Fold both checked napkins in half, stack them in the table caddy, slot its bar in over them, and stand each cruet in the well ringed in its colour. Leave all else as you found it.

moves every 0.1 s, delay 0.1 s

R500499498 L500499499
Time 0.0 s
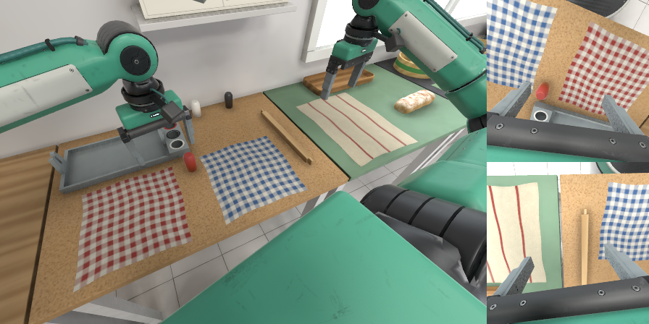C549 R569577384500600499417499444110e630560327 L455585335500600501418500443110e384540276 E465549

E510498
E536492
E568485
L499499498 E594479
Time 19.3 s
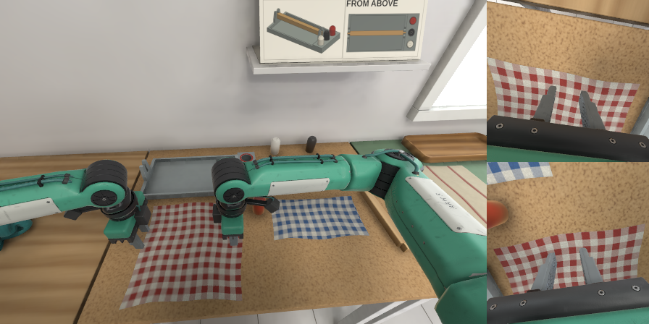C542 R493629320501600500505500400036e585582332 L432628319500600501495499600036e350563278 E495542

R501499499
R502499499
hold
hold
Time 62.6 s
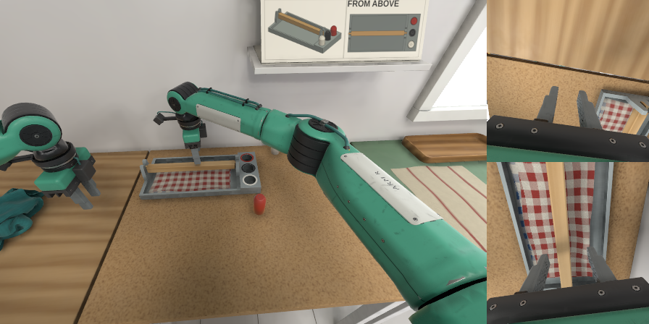C542 R462616388502600504478497598058e541564336 L404604331500600500493500600030e343557262 E496542

R554500519507474496500e548497505
R553500519507474497500e548497503
R553499519507474497500e548499500
R553499519507474496500e547500497
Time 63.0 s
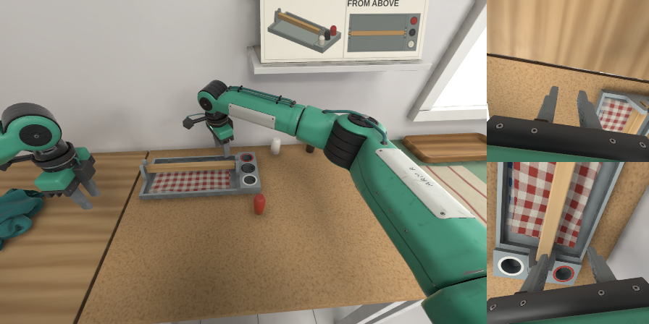C542 R484616396504599515444489582058e562563338 L404604331500600500493500600030e343557262 E495542

R553500519507474496500e546498495
R553500519507474497500e544499494
R553499519507474497500e544500491
R552499518507474497500e542502489
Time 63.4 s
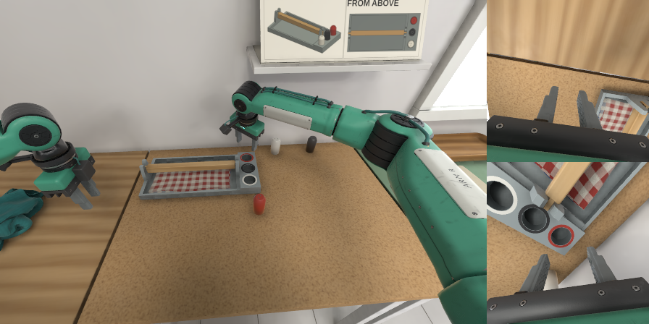C542 R506616405500597526417486554058e583562336 L404604331500600500493500600030e342557262 E495542

R552499518507474496500e540502487
R552499519508474496500e539503485
R552499518508474497500e536505485
R552499518507474497500e533506484
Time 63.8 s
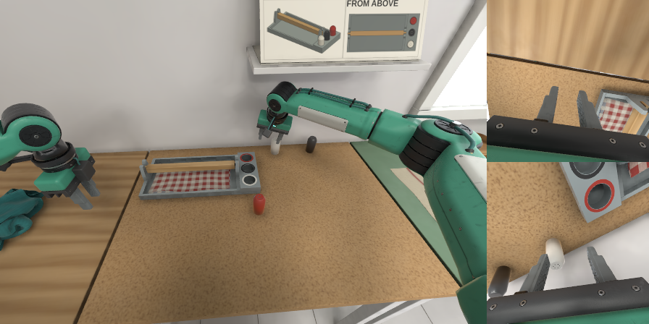C542 R528616413494593535402487517058e601563330 L403604331500600500493500600030e342557262 E495542

R552499518507474496500e528505485
R551500518507474496500e524504486
R551499518508474497500e522505486
R550500517508474497500
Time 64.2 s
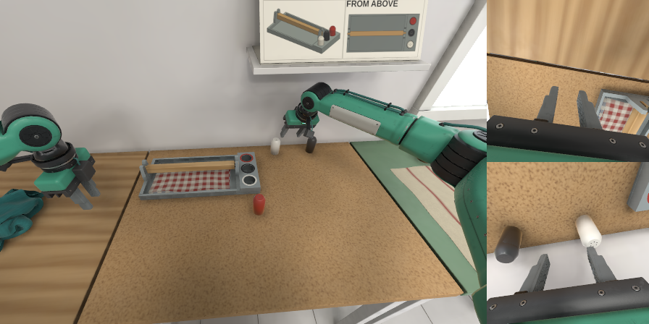C542 R550616421483590540403492478058e614565323 L403604331500600500493500600030e342557262 E495542

R545503515507477497500
R536507512505481497500
R521505507503489498500
hold
